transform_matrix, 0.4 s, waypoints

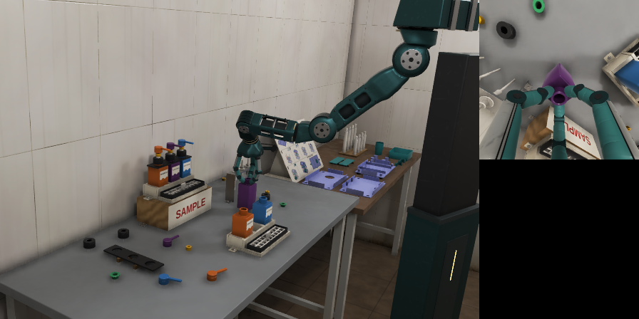R 524 247 132, 1 0 -100, -58 81 0, 21, tips 0 -18 152, 16 9 152, -17 10 152. Base. Camera -827 1330 702, 76 -59 -28, -59 -80 6
matrix: -0.815 -0.580 0.006 0.524 -0.580 0.815 0.002 0.247 -0.006 -0.002 -1.000 0.132; gripper: 0.021; thumb: 0.000 -0.018 0.152; index: 0.016 0.009 0.152; middle: -0.017 0.010 0.152
base: 0.000 0.000 0.000

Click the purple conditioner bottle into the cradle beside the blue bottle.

matrix: -1.000 0.017 0.023 0.489 0.017 1.000 0.021 0.285 -0.022 0.022 -1.000 0.142; gripper: 0.006; thumb: 0.000 0.009 0.135; index: -0.018 -0.010 0.124; middle: 0.017 -0.010 0.125
